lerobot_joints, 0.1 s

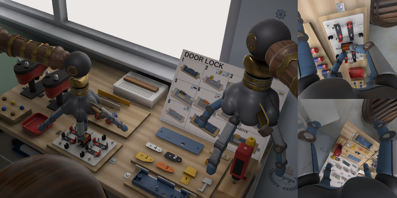R joints 55 102 -77 115 106 -96 -28, 594 -228 345, 0 0 -100, 0 100 0, 195, tips 0 -110 179, 109 0 179, 0 109 179, -109 0 179. L joints 69 84 -103 129 76 -84 109, 509 304 76, 0 0 -100, -67 -74 0, 26, tips 0 23 178, 146 0 158, 0 -23 179, -146 0 158. Torso joints 274. Base. Camera -8 -479 936, 58 54 -61, 70 -71 5
{"right_j1.pos": 54.7, "right_j2.pos": 101.9, "right_j3.pos": -77.3, "right_j4.pos": 114.9, "right_j5.pos": 106.1, "right_j6.pos": -96.2, "right_j7.pos": -27.5, "right_grip.pos": 100, "right_thumb_x.pos": 0.0, "right_thumb_y.pos": -109.6, "right_thumb_z.pos": 178.9, "right_index_x.pos": 109.4, "right_index_y.pos": 0.0, "right_index_z.pos": 179.0, "right_middle_x.pos": 0.0, "right_middle_y.pos": 109.4, "right_middle_z.pos": 179.0, "right_ring_x.pos": -109.4, "right_ring_y.pos": 0.0, "right_ring_z.pos": 179.0, "left_j1.pos": 69.5, "left_j2.pos": 83.9, "left_j3.pos": -103.4, "left_j4.pos": 129.5, "left_j5.pos": 76.4, "left_j6.pos": -83.8, "left_j7.pos": 109.0, "left_grip.pos": 13, "left_thumb_x.pos": 0.0, "left_thumb_y.pos": 23.1, "left_thumb_z.pos": 178.4, "left_index_x.pos": 145.9, "left_index_y.pos": 0.1, "left_index_z.pos": 157.7, "left_middle_x.pos": 0.0, "left_middle_y.pos": -22.7, "left_middle_z.pos": 178.6, "left_ring_x.pos": -145.7, "left_ring_y.pos": 0.0, "left_ring_z.pos": 157.8, "t1.pos": 274.5, "forward.pos": 0.0, "left.pos": 0.0, "turn_left.pos": 0.0}

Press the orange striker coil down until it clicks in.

{"right_j1.pos": 54.7, "right_j2.pos": 101.9, "right_j3.pos": -77.2, "right_j4.pos": 114.9, "right_j5.pos": 106.2, "right_j6.pos": -96.2, "right_j7.pos": -27.5, "right_grip.pos": 100, "right_thumb_x.pos": 0.0, "right_thumb_y.pos": -109.6, "right_thumb_z.pos": 178.9, "right_index_x.pos": 109.4, "right_index_y.pos": 0.0, "right_index_z.pos": 179.0, "right_middle_x.pos": 0.0, "right_middle_y.pos": 109.4, "right_middle_z.pos": 179.0, "right_ring_x.pos": -109.4, "right_ring_y.pos": 0.0, "right_ring_z.pos": 179.0, "left_j1.pos": 69.0, "left_j2.pos": 86.2, "left_j3.pos": -104.7, "left_j4.pos": 129.5, "left_j5.pos": 77.3, "left_j6.pos": -81.3, "left_j7.pos": 85.8, "left_grip.pos": 14, "left_thumb_x.pos": 0.0, "left_thumb_y.pos": 23.2, "left_thumb_z.pos": 178.4, "left_index_x.pos": 145.8, "left_index_y.pos": 0.1, "left_index_z.pos": 157.8, "left_middle_x.pos": 0.0, "left_middle_y.pos": -22.4, "left_middle_z.pos": 178.6, "left_ring_x.pos": -145.5, "left_ring_y.pos": 0.0, "left_ring_z.pos": 157.9, "t1.pos": 274.4, "forward.pos": 0.0, "left.pos": 0.0, "turn_left.pos": 0.0}
